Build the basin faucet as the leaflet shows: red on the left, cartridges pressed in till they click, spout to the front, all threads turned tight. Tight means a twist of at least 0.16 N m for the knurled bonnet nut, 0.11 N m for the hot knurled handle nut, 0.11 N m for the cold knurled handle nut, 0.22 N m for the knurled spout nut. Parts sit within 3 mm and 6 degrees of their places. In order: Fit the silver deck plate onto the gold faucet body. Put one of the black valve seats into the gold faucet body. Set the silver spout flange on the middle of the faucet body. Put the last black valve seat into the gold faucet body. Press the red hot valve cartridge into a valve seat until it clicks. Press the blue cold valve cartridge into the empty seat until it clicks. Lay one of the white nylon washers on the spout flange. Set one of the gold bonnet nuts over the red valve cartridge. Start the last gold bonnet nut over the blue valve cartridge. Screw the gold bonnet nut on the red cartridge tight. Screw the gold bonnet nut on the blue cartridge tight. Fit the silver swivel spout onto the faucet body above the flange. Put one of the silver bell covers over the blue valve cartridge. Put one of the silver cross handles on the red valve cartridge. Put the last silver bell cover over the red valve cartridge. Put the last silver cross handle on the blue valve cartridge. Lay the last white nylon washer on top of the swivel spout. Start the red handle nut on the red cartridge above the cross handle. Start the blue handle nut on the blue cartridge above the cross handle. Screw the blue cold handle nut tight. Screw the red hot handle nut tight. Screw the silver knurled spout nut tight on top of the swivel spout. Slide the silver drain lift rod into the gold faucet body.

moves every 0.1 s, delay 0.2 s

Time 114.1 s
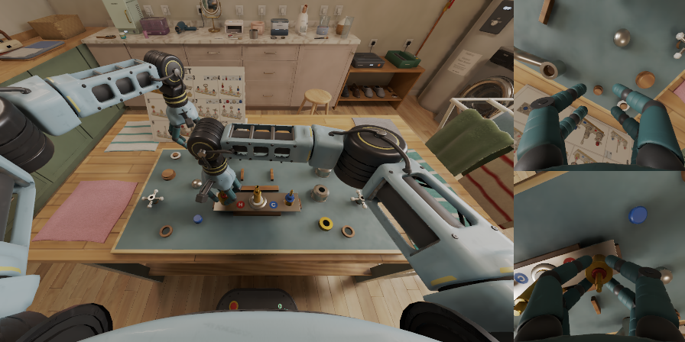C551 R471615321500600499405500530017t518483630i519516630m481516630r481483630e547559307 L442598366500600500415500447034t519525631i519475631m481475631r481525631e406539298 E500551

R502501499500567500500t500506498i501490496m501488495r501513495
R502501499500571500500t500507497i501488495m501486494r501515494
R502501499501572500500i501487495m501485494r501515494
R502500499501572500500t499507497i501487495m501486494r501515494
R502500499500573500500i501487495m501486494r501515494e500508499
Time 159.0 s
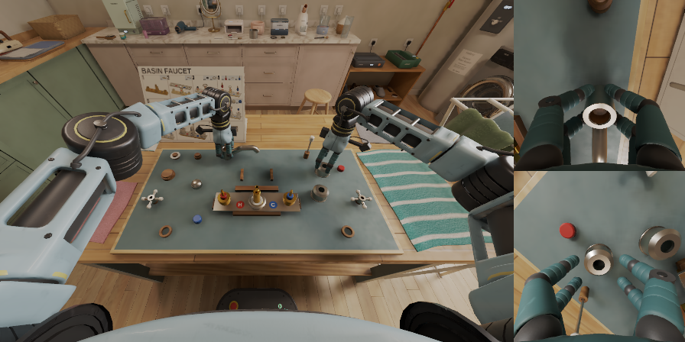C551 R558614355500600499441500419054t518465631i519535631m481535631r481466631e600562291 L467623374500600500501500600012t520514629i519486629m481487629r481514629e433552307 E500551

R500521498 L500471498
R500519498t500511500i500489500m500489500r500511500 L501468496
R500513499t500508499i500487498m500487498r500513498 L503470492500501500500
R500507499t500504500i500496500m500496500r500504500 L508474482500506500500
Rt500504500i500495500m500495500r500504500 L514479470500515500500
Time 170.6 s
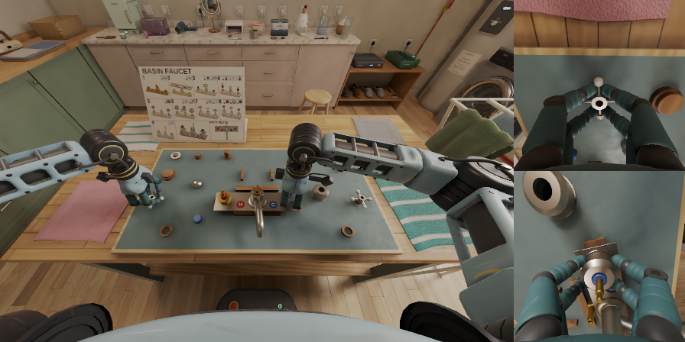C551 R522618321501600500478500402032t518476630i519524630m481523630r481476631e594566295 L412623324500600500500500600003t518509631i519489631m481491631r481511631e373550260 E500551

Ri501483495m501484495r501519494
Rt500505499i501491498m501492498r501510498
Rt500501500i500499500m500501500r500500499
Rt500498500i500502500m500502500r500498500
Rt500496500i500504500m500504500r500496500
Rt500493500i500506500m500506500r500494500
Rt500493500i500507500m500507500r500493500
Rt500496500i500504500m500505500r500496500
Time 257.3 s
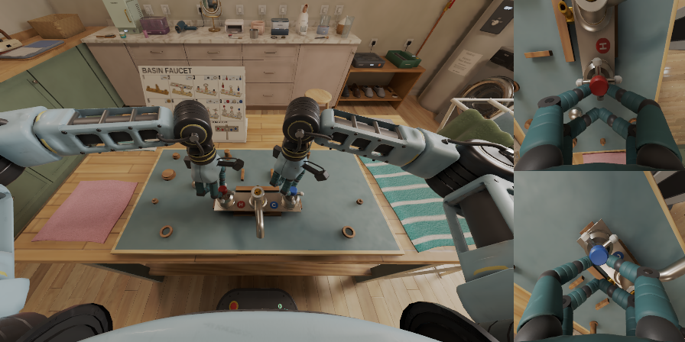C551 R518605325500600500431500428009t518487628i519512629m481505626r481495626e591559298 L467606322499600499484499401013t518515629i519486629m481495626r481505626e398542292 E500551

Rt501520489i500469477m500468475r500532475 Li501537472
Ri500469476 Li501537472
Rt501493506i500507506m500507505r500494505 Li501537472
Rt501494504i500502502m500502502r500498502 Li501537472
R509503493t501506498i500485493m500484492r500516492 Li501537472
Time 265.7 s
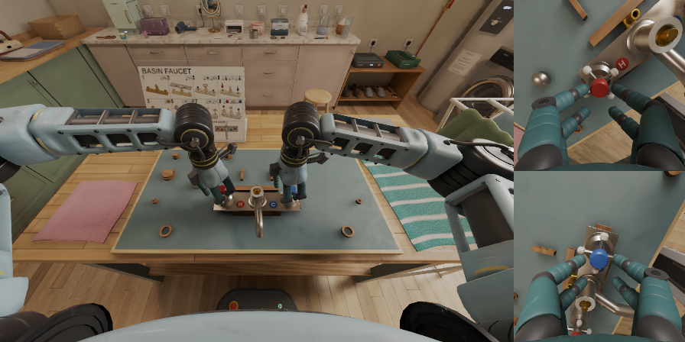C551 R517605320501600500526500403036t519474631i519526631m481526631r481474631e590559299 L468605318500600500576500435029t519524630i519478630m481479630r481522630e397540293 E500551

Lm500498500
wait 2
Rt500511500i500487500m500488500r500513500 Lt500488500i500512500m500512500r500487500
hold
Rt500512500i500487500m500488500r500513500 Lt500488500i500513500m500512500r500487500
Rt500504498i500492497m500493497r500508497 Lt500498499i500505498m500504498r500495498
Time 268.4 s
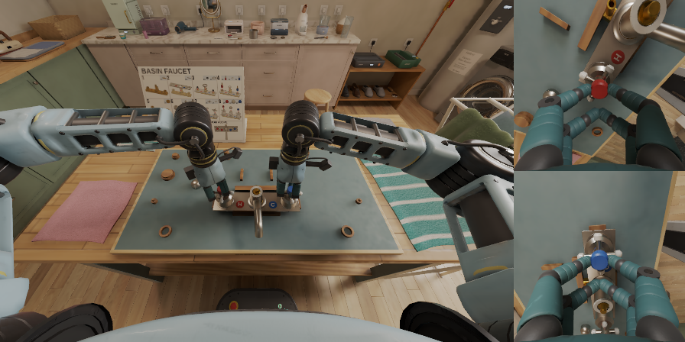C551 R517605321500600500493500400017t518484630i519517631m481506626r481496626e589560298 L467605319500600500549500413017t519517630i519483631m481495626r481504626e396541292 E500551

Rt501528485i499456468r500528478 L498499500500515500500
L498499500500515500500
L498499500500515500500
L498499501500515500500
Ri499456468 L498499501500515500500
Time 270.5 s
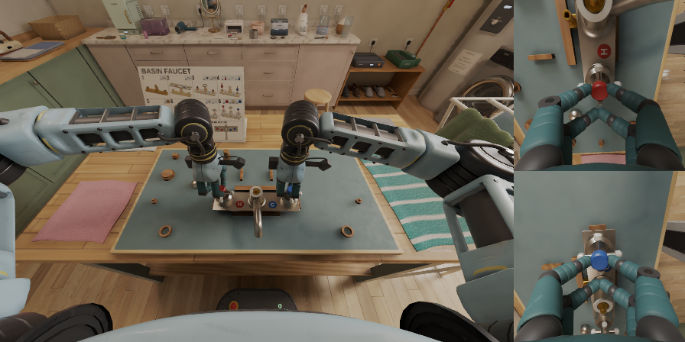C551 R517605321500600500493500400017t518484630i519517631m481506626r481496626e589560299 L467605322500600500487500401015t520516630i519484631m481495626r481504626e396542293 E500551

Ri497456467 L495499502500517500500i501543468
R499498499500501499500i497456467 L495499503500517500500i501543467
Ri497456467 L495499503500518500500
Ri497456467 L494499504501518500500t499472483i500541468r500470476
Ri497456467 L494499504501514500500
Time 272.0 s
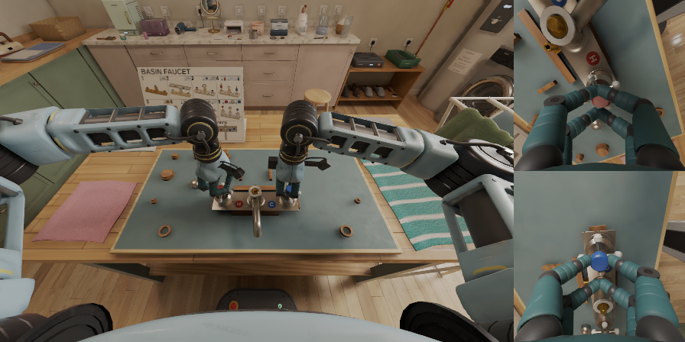C551 R516605322500600500492500400017t519484630i519517631m481506626r481496626e588560299 L469605323500600499450499414000t520503623i519494627m481495626r481504626e397543295 E500551

Ri497456467 Lt499484491
Ri497456467 Lt499489494i500529479m500527481r500474481
Ri497456467 Lt499506502i500509495m500506496r500494496
Ri497456467 Lt499523506i500484503m500482504r500519504
Ri497456467 Lt499529507i500476504m500474505r500527505
Ri497456467 Lt499533506
Ri497456466 Lt499528504
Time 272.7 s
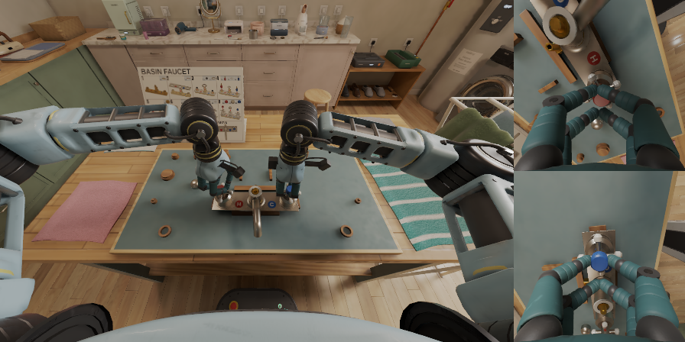C551 R516605322500600500492500400017t519484630i519517631m481506626r481496626e588560299 L469605323501600499450500414002t520507625i519489628m481489628r481510628e397543295 E500551

Ri497456466 Lt499508500m500494500r500506500
Ri497456466 Lt500497500i500498500r500502500
Ri497456466 Lt500493500
Ri497456466 Lt500494500m500501500
Ri497456466 Li500501500r500499500
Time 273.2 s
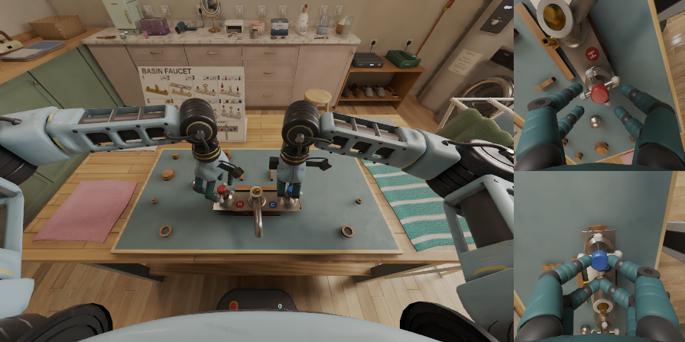C551 R517605321500600500493500400017t518484630i519517631m481506626r481496626e589560299 L469605323500600499450499413047t519533631i519470632m481469631r481530631e398543294 E500551

Ri497456466
Ri497456466 L497499500t500499500m500501500
Ri496456466 L495498501501499500500t500499500i500502499m500501500r500499500
Ri496456466 L493498500501485500500t500496499i500507498m500506499r500494499
Ri496456466 L494498495501463500500t500487497i500521494m500520495r500480495
Ri496456466 L496499493500458500500t500495499i500508498m500508498r500492498
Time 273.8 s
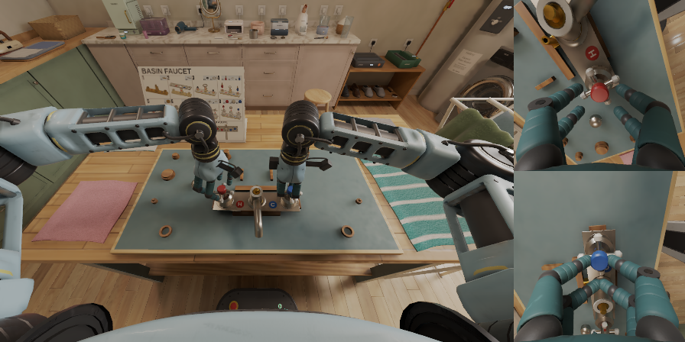C551 R517605321500600500493500400017t518484630i519517631m481506626r481496626e589560299 L468605323500600499450499413043t519530631i519470632m481470631r481530631e398543294 E500551

Ri496456466 L498499494500471500500t500486497i500520494m500520494r500480494
Ri496456466 L498500497500487500500t500505502i500491502m500492502r500508502
Ri496456466 Li500490503r500509503
Ri496456466 L499500498t500508502i500487503
Ri496456466 Lt500504501i500494502
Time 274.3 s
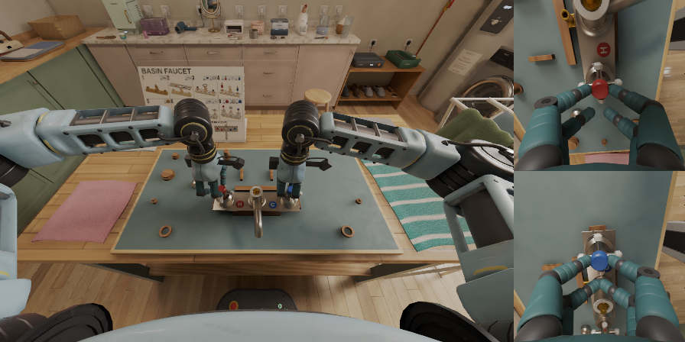C551 R517605321500600500493500400017t518484630i519517631m481506626r481496626e589560299 L466605322500600500490500400024t519521630i519481629m481485628r481516628e396543293 E500551

Ri496456466 Lt500501500i500499500m500497501
Ri496456466
Ri496456466 Lt500499500i500502499
Ri496456466
Ri496456466 L499499499i500501500
Ri496456466
Ri496456466 L498499499t500493500i500507500m500507500r500493500
Ri496456466 Lt500488500i500512500m500512500r500488500
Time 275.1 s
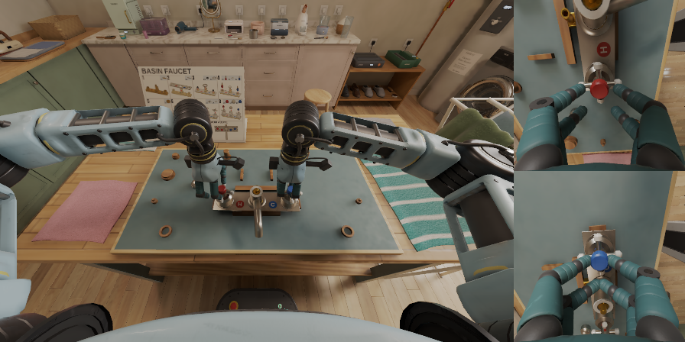C551 R517605321500600500493500400017t518484630i519517631m481506626r481496626e589560299 L466605322500600500490500400036t519526631i519474631m481474631r481525631e396543293 E500551

Rt501527486i496456466 Lt500488500i500512500m500512500r500488500
Ri496456466 Lt500497500i500506500m500506500r500495500
Ri496456466 Lt500491495i500514494m500513494r500487494
Ri496456466 Lt500479488i500531482m500528483r500472483
Ri496456465 Lt500469481i500543468m500538470r500461470
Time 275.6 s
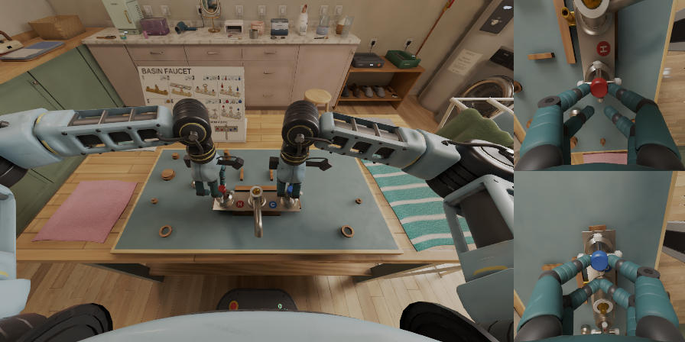C551 R517605321500600500493500400017t519483630i519517631m481506626r481496626e589560299 L466605322500600500490500400021t519518632i519481632m481485631r481515631e396543293 E500551

Ri496456465 Li500542470m500530476r500470476
Ri496456465 Lt500469483i500543469m500530477r500470477
Ri496456466 L499499500500504500500
R498498499i496456466 L499499500500507500500
Ri496456466 L500499501500509500500
Ri496456466 L500499501500510500500
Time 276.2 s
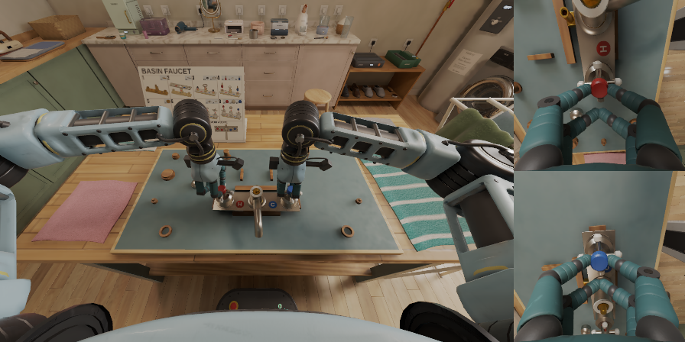C551 R517605321500600500492500400017t519483630i519517631m481506626r481496626e589560299 L466605322500600500487500401017t519517630i519483631m481495626r481505626e396543293 E500551

Ri496456465 L500499501500510499500
Ri496456465 L500499501500510499500
Ri496456465 L500499501500511500500
Ri496456465 L500499501500510500500e502497501
Ri496456465 L500499500500509500500
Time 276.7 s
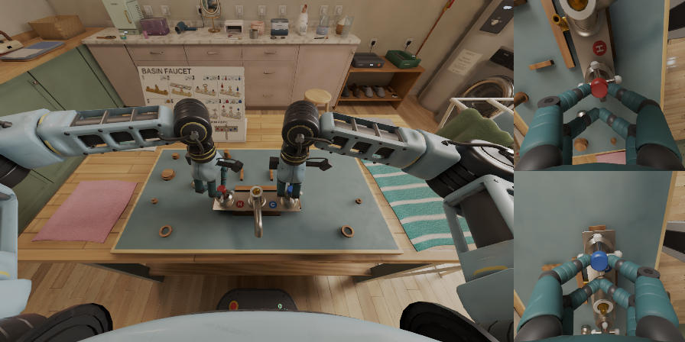C551 R517605321500600500492500400017t519483630i519516631m481506626r481496626e589560299 L466605323500600500473500404017t520517630i519483631m481495626r481505626e396544293 E500551

Ri496456465 L501499500
Ri496456465 L501499500500505500500
Ri496456465 L501499499500504500500
Ri497456465 L501499499500504500500
Ri497456465 L501499499500504499500
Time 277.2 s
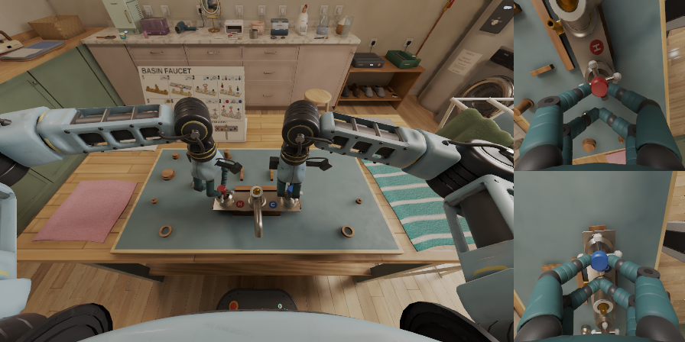C551 R518605321500600500492500400017t519483630i519517631m481506626r481496626e590559299 L466605323499600500464500407017t520517630i519483631m481495626r481505626e396543293 E500551

Ri497456465 L501499499500505499500i501543468
Ri497456465 L501499499
Ri497456465 L501499499500504500500
Ri497456465 L501499499500504500500
Ri497456465 L501499500500505500500
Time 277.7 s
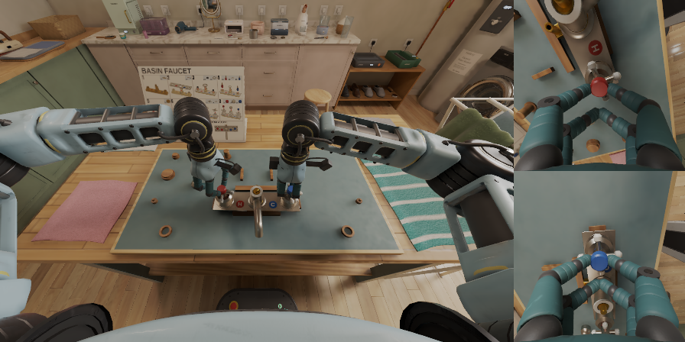C551 R517605321500600500492500400017t519483630i519517631m481506626r481496626e590559299 L466605324500600500460500408017t520517630i519483631m481495626r481505626e396543293 E500551

Ri497456465
Ri497456465 L500499499500503500500
Ri497456465 L500499499i501543468
Ri497456465 Li501543468
Ri497456465 Li501543468
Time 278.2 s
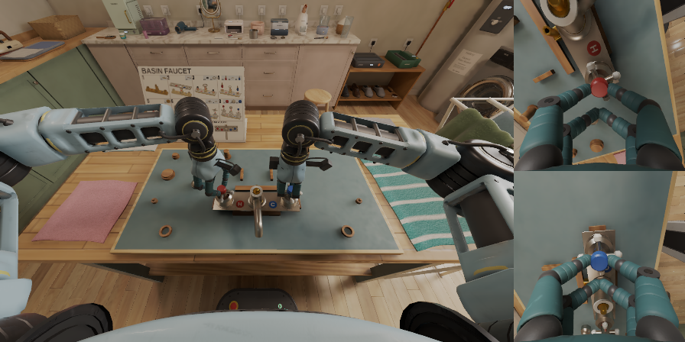C551 R517605321500600500492500400017t519483630i519516631m481506626r481496626e589559299 L466605324500600500456500410017t520517630i519483631m481495626r481505626e397543293 E500551

Ri497456465 Li501543468
Ri497456465 Lt499471485i502542470m500528479r500471478
Ri497456465 Lt499485494i501523489m500515491r500485491
Ri497456465 Lt500501500i500499500m500499500r500501500
Rt499527487i497456465 L500499499t500502500i500498500m500498500r500502500
Ri497456465 Lt500504500i500496500m500496500r500504500
Ri497456465 Lt500508500i500492500m500488502r500512502
Ri497456465 Lt499509500i500492500m500486503r500515503
Ri497456465 Lt499505501i500495501m500486504r500514504
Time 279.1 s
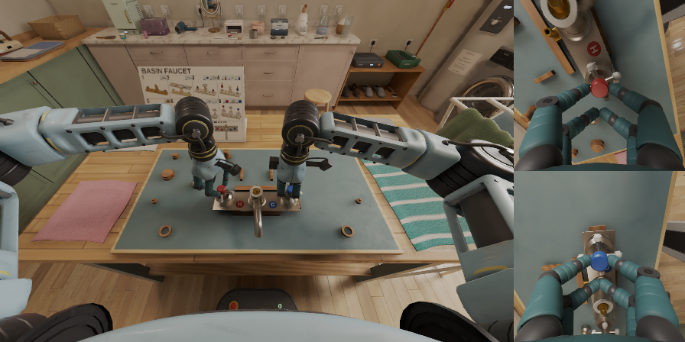C551 R517605321500600500492500400017t518483630i519516631m481506626r481496626e589559299 L467605324500600500455500411024t520521630i519480631m481492626r481508627e397543293 E500551

Rt501527486i497456465 Lt499501501i500498500m500490503r500510503
Ri497456465 Lm500493502r500506502
Ri497456465 Lr500504501
Ri497456465 L498495500
Rt500526488i498457468m500472480r500527480 L496488502
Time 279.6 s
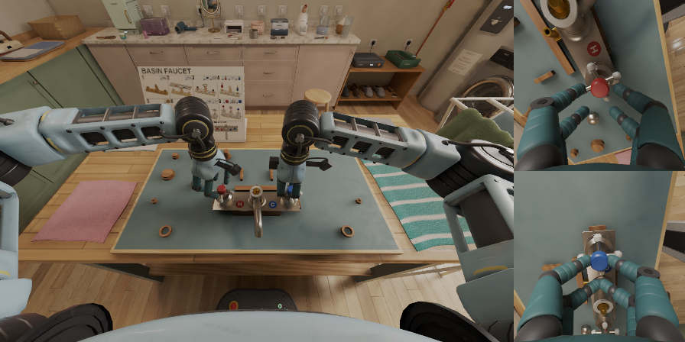C551 R517605321500600500492500400017t519483630i519516631m481506626r481496626e589559299 L467605324500600500455500411036t519527631i519474631m481477631r481523631e397543293 E500551

Rt500513495i498476488m500485492r500514492 L488484508500491500500
Rt500499500i500501500m500501500r500499500 L479485517500477500500
Rt500498500i500502500m500502500r500498500 L472488523500465500500
Rt500496500i500504500m500504500r500496500 L471492524500457500500
R498495499t500494500i500505499m500509501r500490501 L472495523500453500500e492498493
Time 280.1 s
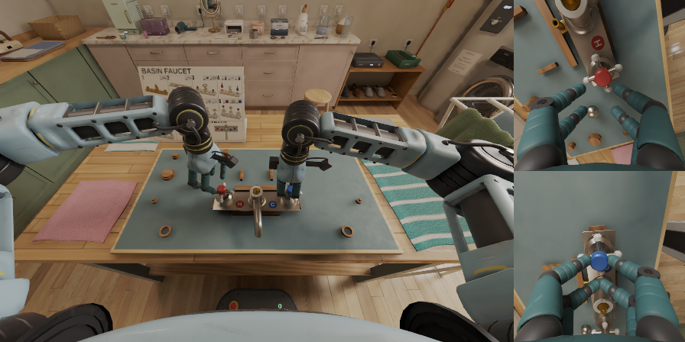C551 R517605321500600500492500400020t519482630i519518631m481507627r481494627e589559299 L462600328500600500470500405036t519526631i519474631m481475631r481525631e394542291 E500551

R497488499t500494500i500505499m500512503r500487503 L474497521500452500500e495497495
R487486499t500498500m500512503r500487503 L476498520500452500500e496497496
R473489499t500500501i500501500m500509503r500490503 L477498519501452501500
R457494499 L477498519501452501500
R445497499m500503501 L477498519501452501500
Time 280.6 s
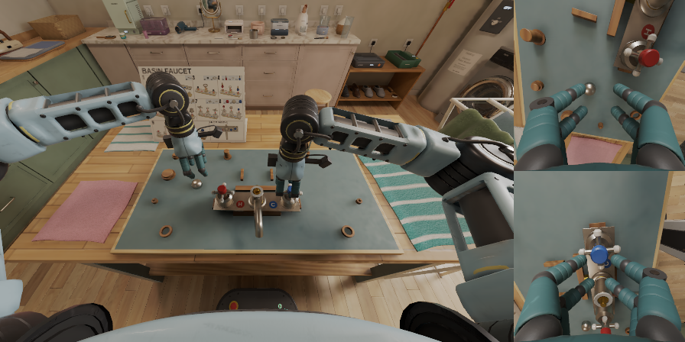C551 R515602321500600500492500400032t519476630i519524631m481519630r481482629e585558301 L451599338501600499538499408036t519526631i519474631m481474631r481525631e392541289 E500551

R439498499 L476499520500452500500
R436498498 L476499520500452500500
R436498498r500499500 L475499521501452500500
R436498498 L473498523501453501500e503497502
R441500499m500501500 L475498522501459501500
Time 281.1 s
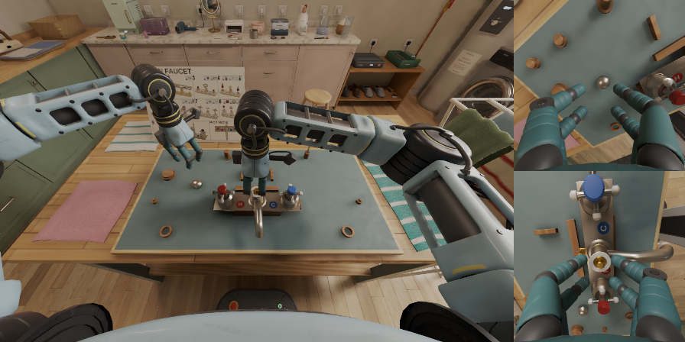C551 R494601321501600499492499400031t519476631i519524631m481523631r481477631e567557307 L442598346501600499586499450036t519526631i519474631m481474631r481525631e392542288 E500551

R448502499 L479498519501469501500
R462506499 L485499513501480501500
R478511498t499499499i500501500m500501500r500499500 L491499508
R491512498t499498499i500502500m500503500r500497500
R498510499t500498500 L500499501500499500500
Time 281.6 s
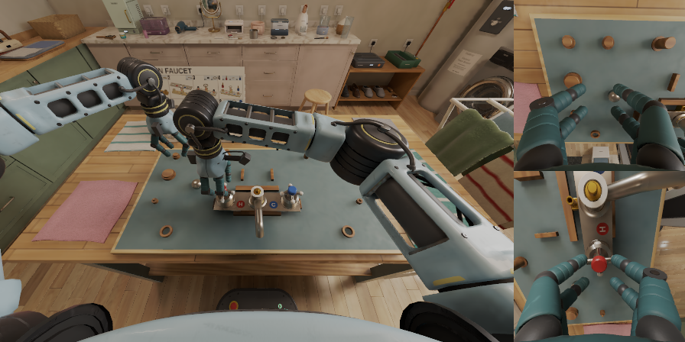C551 R469602321502600499492499400031t519476631i519524631m481523631r481477631e542555306 L431598355500600500600500505036t519526631i519474631m481474631r481525631e393541289 E500551

Ri500502500 L501499500500500500500
hold
hold
R501500499
hold
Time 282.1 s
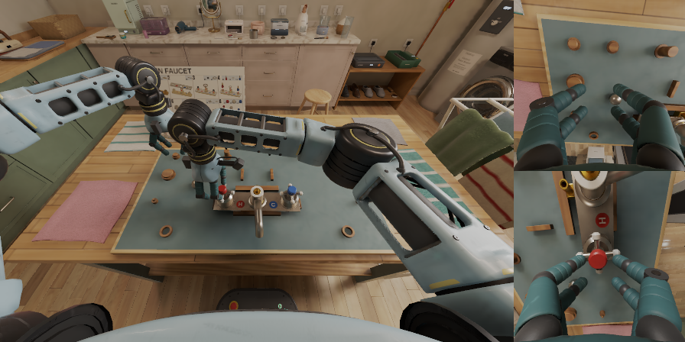C551 R467605321501600500492500400035t519474631i519526631m481526631r481474631e541557306 L430598356500600500600500506036t519526631i519474631m481474631r481525631e393541289 E500551

hold
L502498498
hold
L502499498
R502500499 L502499499
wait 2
R501499499
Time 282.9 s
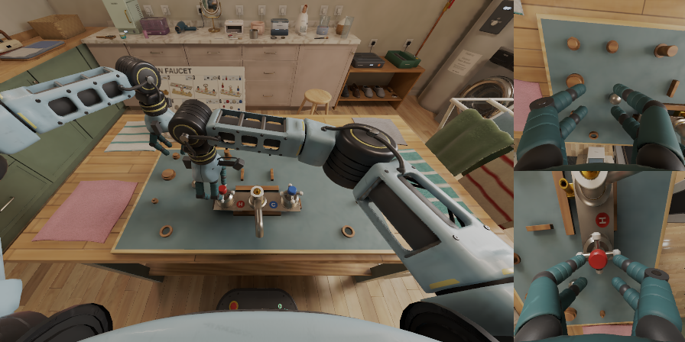C551 R467605321501600500492500400036t519474631i519526631m481526631r481474631e542557306 L431598356500600500600500506036t519526631i519474631m481474631r481525631e393541289 E500551

R501499500
Rt500506500i500494500m500494500r500505500
R501499500t500512500i500488500m500488500r500512500
R501499500t500512500
Rt500506500i500489500m500489500r500512500
Rt500506498i500492497m500493498r500506498
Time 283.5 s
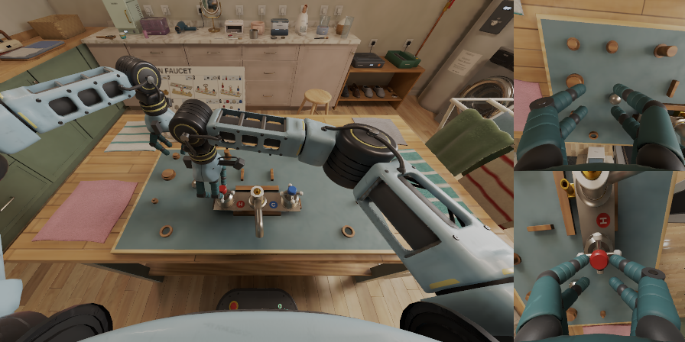C551 R467605322501600500492500400021t519482632i519519631m481518631r481482631e541557306 L431598356500600500600500506036t519526631i519474631m481474631r481525631e393541289 E500551

Rt500517492i500474487m500479489r500521489
Rt500527484i500461474m500467477r500532477
Rt500529482i500458470m500468476r500532476
R501498499500501500500t500531482i500456469m500471478r500529478
R501498499500504500500r500528479 L501499498
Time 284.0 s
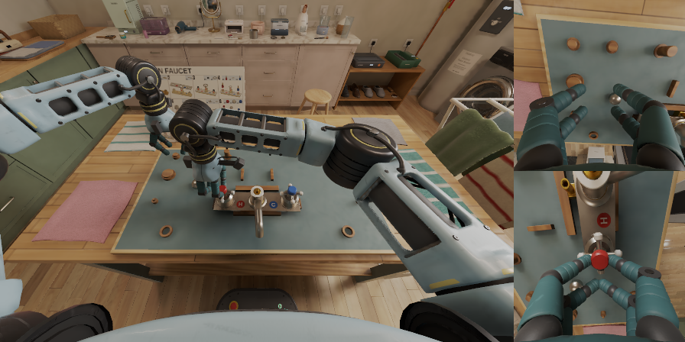C551 R467605322500600500492500400017t519484630i519518631m481505626r481495626e542557306 L431598356500600500600500506036t519526631i519474631m481474631r481525631e393541289 E500551

R501497500501508500500t500530484
R501497500501511500500
R501498500501512500500
R501498500500512500500
R501498501500512500500
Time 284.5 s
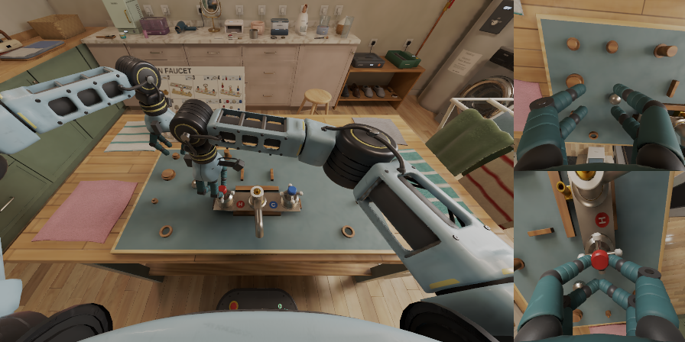C551 R467605322500600500484500401017t518484630i519518631m481505626r481495626e542557306 L431598356500600500600500506036t519526631i519474631m481474631r481525631e393541289 E500551

R501498501500512500500
R501499501500513500500
R501499501500513500500
R500498501500513500500
R500498501500512500500
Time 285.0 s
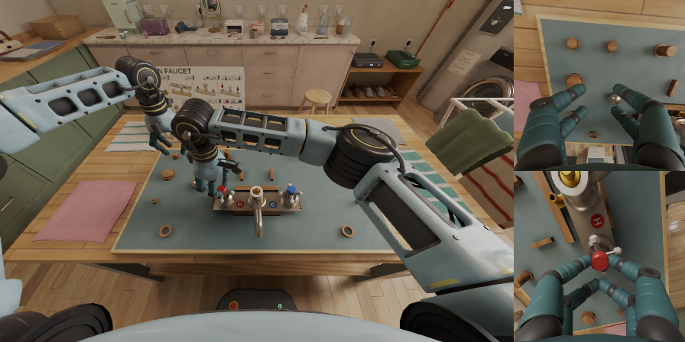C551 R467605323500600499465500406017t518484630i519518631m481505626r481495626e541557306 L431598356500600500600500506036t519526631i519474631m481474631r481525631e392541289 E500551

R500498501500512500500
hold
R501498499501505500500
hold
Ri499456468
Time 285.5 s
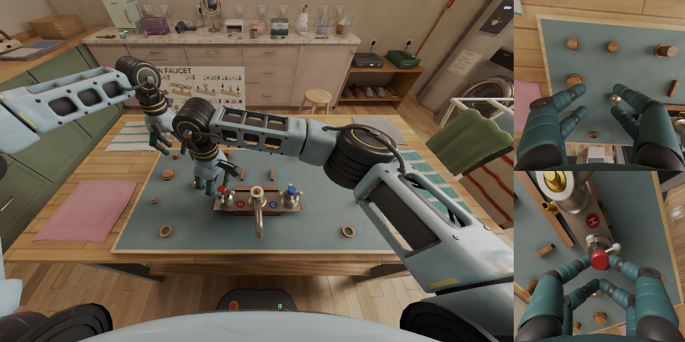C551 R467605324500600499453499412017t518485630i519517631m481505626r481495626e542557306 L431598356500600500600500506036t519526631i519474631m481474631r481525631e393541289 E500551

hold
hold
R501498500500504499500
R501498500500507499500
R501497500500510500500
R501497500500510500500
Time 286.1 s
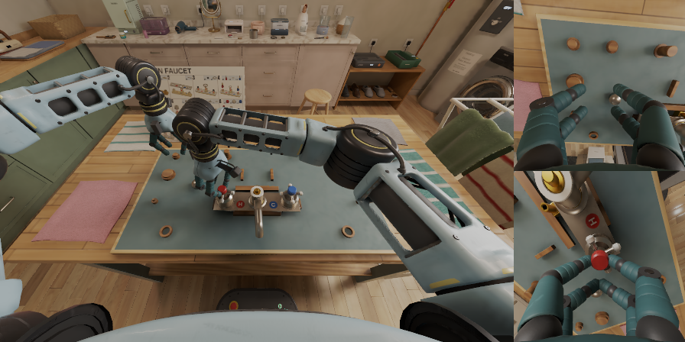C551 R468605324500600500451500413017t518485630i519517631m481505626r481495626e542557306 L431598356500600500600500506036t519526631i519474631m481474631r481525631e393541289 E500551

R501497500500508500500
hold
hold
hold
Rt501523489i499464478m500478485r500522485 L505503494500493500500
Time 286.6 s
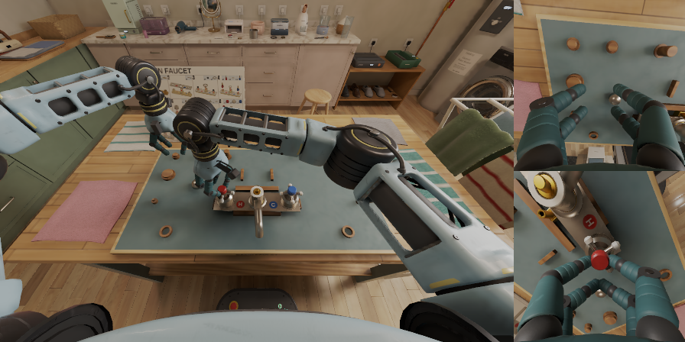C551 R468606324500600500443500418016t518485630i519517631m481505626r481495626e542557306 L431598356500600500600500506036t519526631i519474631m481474631r481525631e393541289 E500551

Rt500508497i500486495m500492496r500508496 L508507489500485500500
Rt500499500i500501500m500501500r500499500 L511510486500475500500
R501496499t500497500i500503500m500503500r500497500 L511511485500469500500
R502490500t500496500i500505500m500505500r500495500 L511510486500466500500
R506483502500498500500t501491500i500508499m500514503r500487503 L510509487500465500500
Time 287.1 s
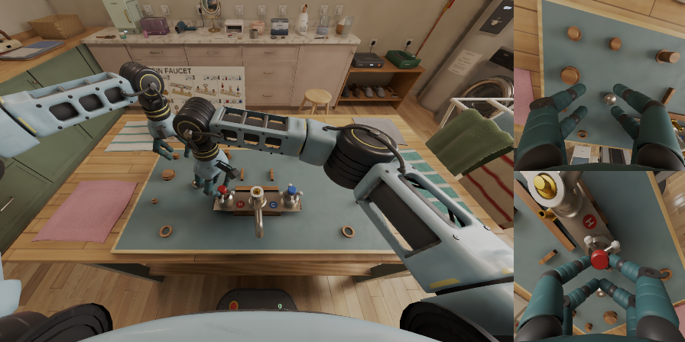C551 R468605324500600500442500418021t517483631i519519632m481506627r481493627e542557306 L433600353500600500597500525036t519526631i519474631m481474631r481525631e392541288 E500551

R517477509500483500500t501491500m500515504r500485504 L510508488500464500500
R528476516500465500500t501496500i500502499 L510508489500464500500
R536479522500449500500i500499500m500508502r500492502 L510508489500464500500e500500500
R538484524500439500500 L510508489500464500500e501499501
R537489523500434499500 L509508489500464500500e500500500
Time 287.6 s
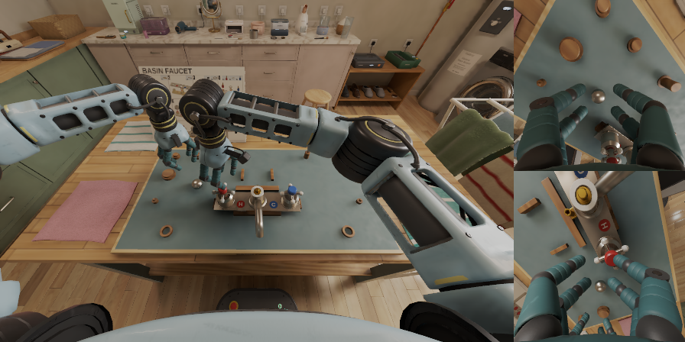C551 R475597329500600500472500404036t518474631i519526631m481522630r481478630e548553307 L438605348500600500567500575036t519526631i519474631m481474631r481525631e391543287 E500551

R535492522500431499500 L509509488499464500500
R533495520500431500500 L509510487499465500500
R532497520500431500500 L510511486500466500500
R531498519500431500500 L511512486500471500500
R531499518501431500500 L510512488500477500500
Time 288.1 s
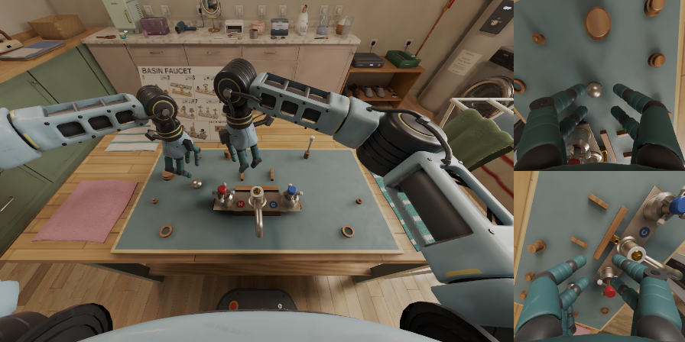C551 R490593339500600500566500425034t519475631i519525631m481524631r481476631e559551308 L441609343500600500520500598036t519526631i519474631m481474631r481525631e390543287 E500551

R530499518501431500500 L507511491500486500500
R530499518501431500500 L504508495
R530499518500431500500
R530500519500431500500
R530501519500431500500
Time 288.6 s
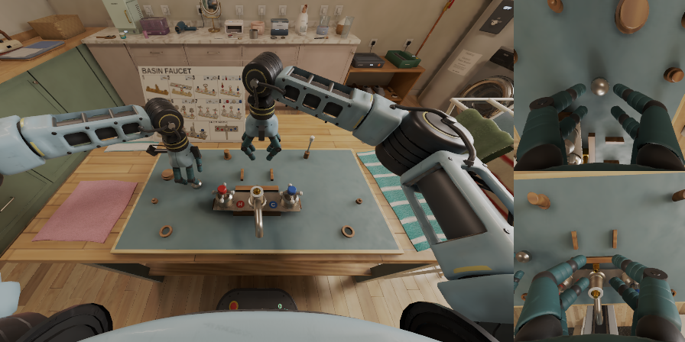C551 R501593347500600501600500508034t519475631i519525631m481524631r481476631e565551307 L444614340500600500499500600036t519526631i519474631m481474631r481525631e390544287 E500551

R531502519500431500500
R533503520500431500500
R535504522500431500500
R537506523500433500500
R538507523500437500500
